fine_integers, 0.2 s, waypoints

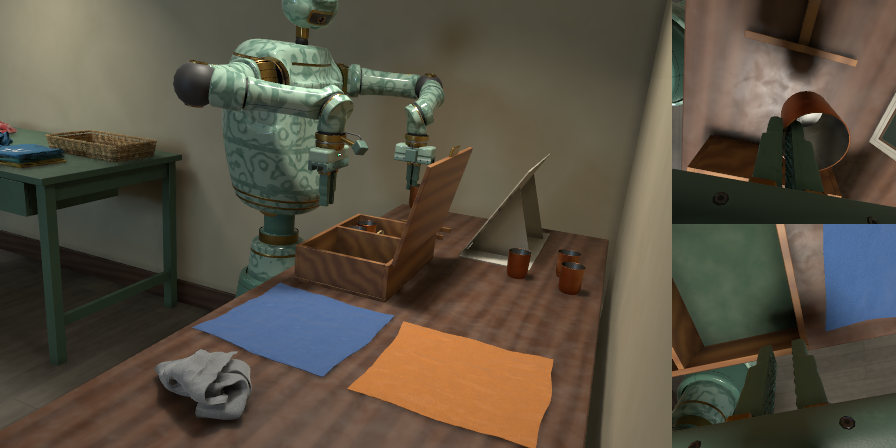R 327 -379 204, -1 1 -100, -4 -100 -1, 16. L 394 86 165, 0 0 -100, 100 -2 0, 5. Base. Camera 846 -1551 516, -37 89 -28, 91 40 7
32737,-37949,20375,-31261,627,99,1578,39372,8647,16494,-22448,-21951,25,494,0,0,0

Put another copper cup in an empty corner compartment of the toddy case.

32730,-37964,20369,-31248,626,95,1578,41270,3836,16825,-22514,-22013,22,488,0,1,0
